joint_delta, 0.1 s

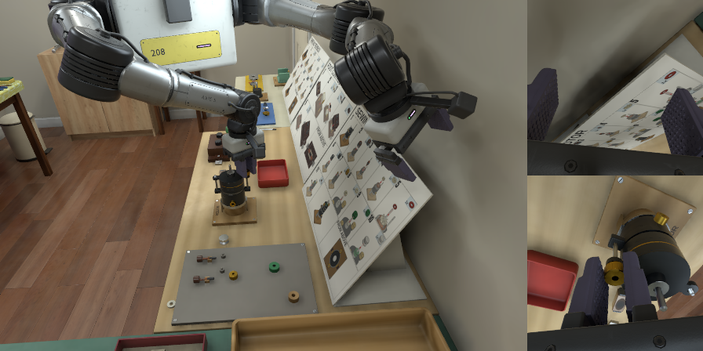R joints 88 -1 -120 110 77 -63 -78, 325 71 939, 0 0 -100, 21 -98 0, 17. L joints 84 18 -82 56 46 -108 -139, 702 254 1132, 11 60 -79, 21 -79 -57, 94. Torso joints 519. Base. Camera 1088 -167 1415, -79 30 -53, 38 92 -5

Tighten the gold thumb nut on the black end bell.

R469511522496480468797483 L496500499499499503502500 T505 B500500500
